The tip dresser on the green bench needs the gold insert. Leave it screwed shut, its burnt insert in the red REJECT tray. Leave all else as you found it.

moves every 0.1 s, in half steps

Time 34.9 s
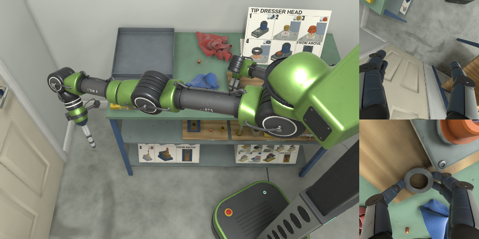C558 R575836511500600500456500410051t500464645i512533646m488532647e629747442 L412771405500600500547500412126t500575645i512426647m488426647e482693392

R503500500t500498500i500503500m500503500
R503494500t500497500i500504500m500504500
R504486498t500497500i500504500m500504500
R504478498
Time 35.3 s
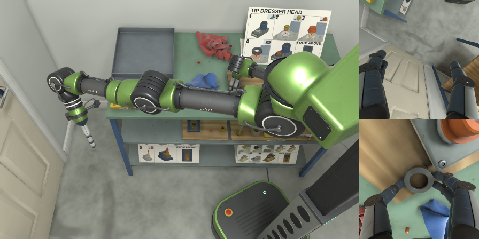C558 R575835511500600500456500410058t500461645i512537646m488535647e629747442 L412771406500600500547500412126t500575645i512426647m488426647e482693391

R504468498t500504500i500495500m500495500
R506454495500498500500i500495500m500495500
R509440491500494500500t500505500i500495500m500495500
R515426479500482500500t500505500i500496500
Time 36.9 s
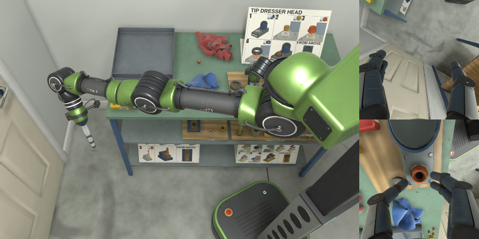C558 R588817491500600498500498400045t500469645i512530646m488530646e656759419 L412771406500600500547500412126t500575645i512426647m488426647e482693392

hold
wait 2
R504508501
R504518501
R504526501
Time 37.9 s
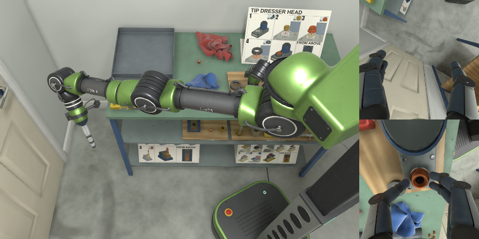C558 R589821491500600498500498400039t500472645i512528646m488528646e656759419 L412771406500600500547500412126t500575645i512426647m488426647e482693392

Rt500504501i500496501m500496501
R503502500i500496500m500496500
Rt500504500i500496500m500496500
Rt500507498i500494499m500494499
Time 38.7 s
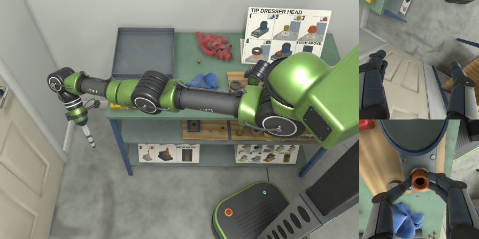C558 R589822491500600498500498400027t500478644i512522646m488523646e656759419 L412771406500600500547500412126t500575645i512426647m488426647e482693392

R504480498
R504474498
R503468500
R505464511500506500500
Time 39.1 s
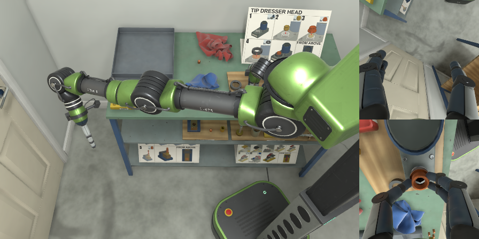C558 R589819491500600498500498400027t500478644i512522646m488523647e656759419 L412771406500600500547500412126t500575645i512426647m488426647e482693392

R508466523500514500500
R514480542500524500500
R518498557500534500500
R521518567500542500500t500511497i500491497
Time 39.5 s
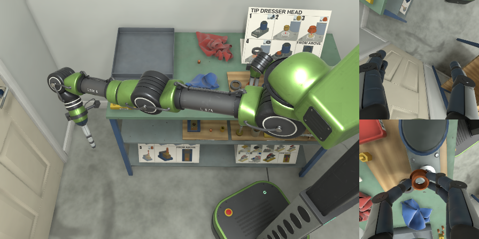C558 R591816497500600498487498401027t500478644i512522646m488523647e653758422 L412771405500600500547500412126t500575645i512426647m488426647e482693392

R522532572501548498500
R523542571501550498500
R521548570503550500500
R520550564502548501500t500514496i500490497m500488496
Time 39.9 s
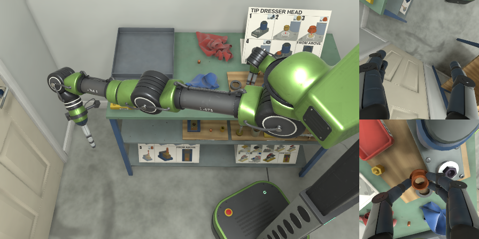C558 R593822509500600498462498408027t500478645i512522646m488523647e647756430 L412771406500600500547500412126t500575645i512426647m488426647e482693392

R519552558502546501500t500515495i500489497m500487496
R516550546500540500500i500488497m500486496
R513548534500532500500
R509540519i500489497m500487496
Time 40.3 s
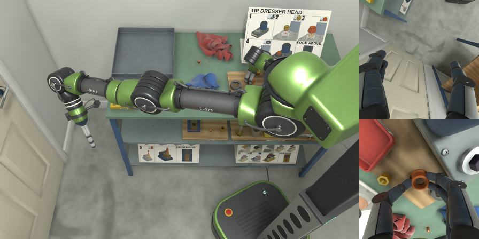C558 R595830516499600498443498418027t500478645i512521646m488522647e642753438 L412771406500600500547500412126t500575645i512426647m488426647e482693391

R506532509
R504524501t500508498i500494498m500491497
R503516500
Rm500492497
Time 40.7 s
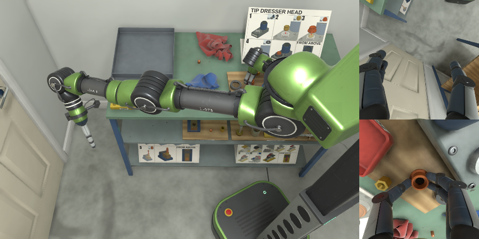C558 R596834516499600498441498419028t500477645i512522646m488522646e640752440 L412771406500600500547500412126t500575645i512426647m488426647e482693391

R503504500
hold
hold
Rt500510497i500493498m500491498
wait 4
R502502497
hold
hold
Rt500508498i500494499m500493498
R503500500500502500500t500503499i500498499m500498499
Rt500499500i500501500m500501500
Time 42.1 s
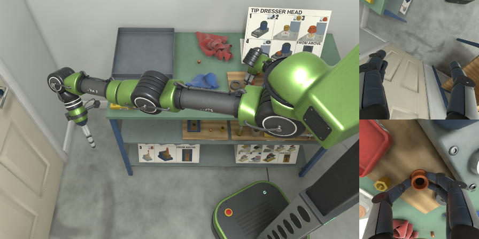C558 R596835516499600498441498419028t500477645i512522646m488523646e640752440 L412771406500600500547500412126t500575645i512426647m488426647e482693391

R503498500500500500500t500498500i500502500m500502500
R503494500t500497500i500503500m500503500
R503488500t500496500i500504500m500504500
R503478500
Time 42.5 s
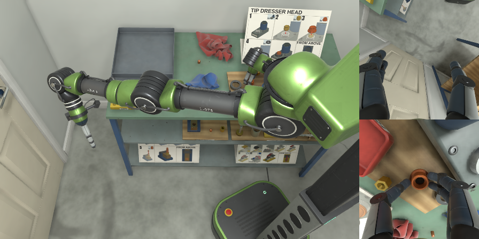C558 R596834517499600498441498419036t500473645i512526646m488527646e640752440 L412771406500600500547500412126t500575645i512426647m488426647e482693391

R502468497t500501500i500501500m500500501
R501458491500494500500t500505499i500496500m500496500
R497450483500488500500t500502500i500499500m500498500
R495446469500476500500t500505499i500496500m500495499
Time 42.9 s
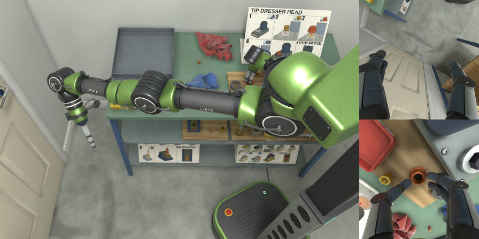C558 R595828515499600498444498417032t500475645i512524646m488525647e641753438 L412771406500600500547500412126t500575645i512426647m488426647e482693391

R492446457500464500500t500498501i500501501m500499500
R488450445499456502500m500501500
R485456435499452502500m500502500
R483464428499450502500t500499500i500501500
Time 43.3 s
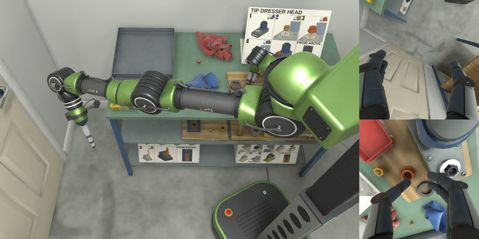C558 R593820507499600498464498407034t500474646i512525647m488525646e647756430 L412771405500600500547500412126t500575645i512426647m488426647e482693391

R482472426497450500500
R483480424497452500500
R485490428497454500500
R486502441499462502500
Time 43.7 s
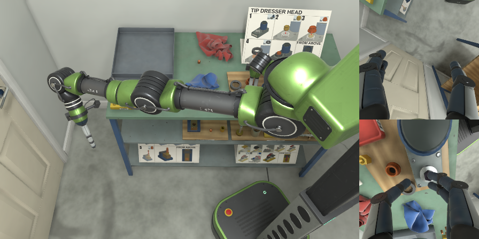C558 R590817496500600497489497401034t500474645i512525647m488525646e652758423 L412771405500600500547500412126t500575645i512426647m488426647e482693391

R490512456499470502500
R495512472
R499508484500490500500
hold
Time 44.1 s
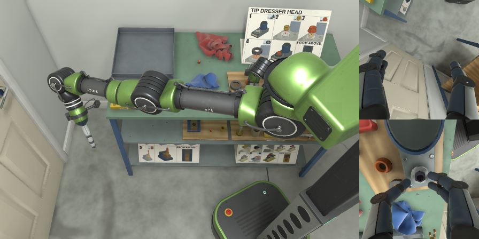C558 R589819491500600497499497400034t500474645i512525647m488525646e655759420 L412771406500600500547500412126t500575645i512426647m488426647e482693392

hold
hold
R504508501
R504514501
R504522501
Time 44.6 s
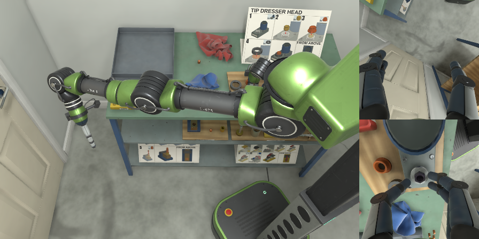C558 R589820491500600497500497400034t500474645i512525647m488525646e655759419 L412771406500600500547500412126t500575645i512426647m488426647e482693392

R503524500t500503500i500497500m500497500
R503522500t500506499i500495499
R503516500t500503500i500496500
Rt500504500i500495500m500496500
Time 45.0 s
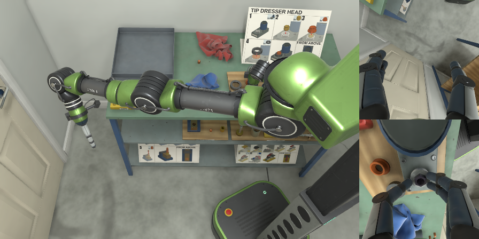C558 R589824491500600497500497400027t500478645i512522646m488523646e655759420 L412771406500600500547500412126t500575645i512426647m488426647e482693392

R504504498499502502500t500504500i500495500m500496500
Rt500504500m500496500
Rt500501500i500499500m500501500
R503500500500498500500t500506497i500495498m500495498
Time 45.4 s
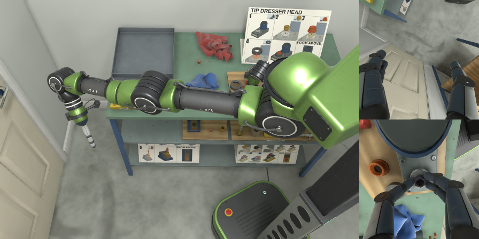C558 R589824491500600496499496400022t500481645i512518647m488520646e655759420 L412771405500600500547500412126t500575645i512426647m488426647e482693392

Rt500514494i500489496m500489496
R501498498t500520491i500484494m500484495
R501492498t500522490i500484494m500483494
R501486498i500486494
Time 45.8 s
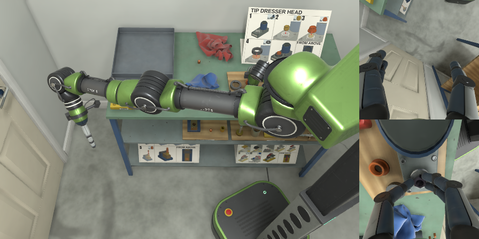C558 R589824491500600496500496400017t500481645i512514645m488518645e655759420 L412771406500600500547500412126t500575645i512426647m488426647e482693392

R501480498i500487495
R503474500t500518492i500488495
R503466500
R508450503500502500500t500517493
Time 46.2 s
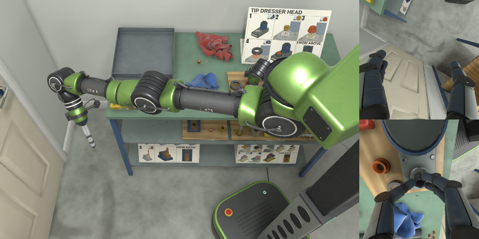C558 R589821491500600496500496400015t500484643i512513645m488518646e655759419 L412771406500600500547500412126t500575645i512426647m488426647e482693392

R517434510500506500500t500516493i500489495
R541424529500518500500i500489496
R567426551500530500500m500485495
R592446571500540500500
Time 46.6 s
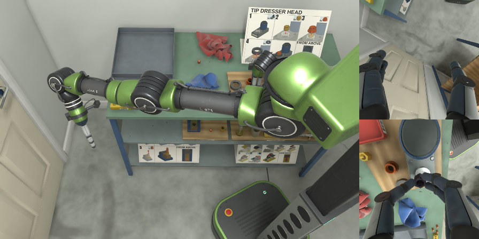C558 R593811495500600496493496400015t500484643i512514645m488519646e656759420 L412771405500600500547500412126t500575645i512426647m488426647e482693392

R608472583500546500500
R614500587500550500500
R616522589500550500500t500515494
R614542587501550498500
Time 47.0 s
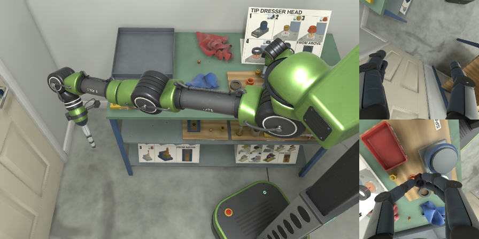C558 R607808506498600496471496404015t500484643i512514645m488519646e656758423 L412771406500600500547500412126t500575645i512426647m488426647e482693392

R610560584501550498500
R600578577501550498500i500489496
R588590566501548498500t500514495m500485494
R567590548501538498500
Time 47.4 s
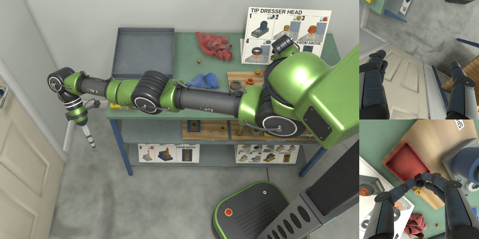C558 R625819521498600496444496417015t500484643i512514645m488519646e655757430 L412771406500600500547500412126t500575645i512426647m488426647e482693391

R544584532501528498500i500490496
R524566515
R511548505
R507530500t500513495i500491496m500486495
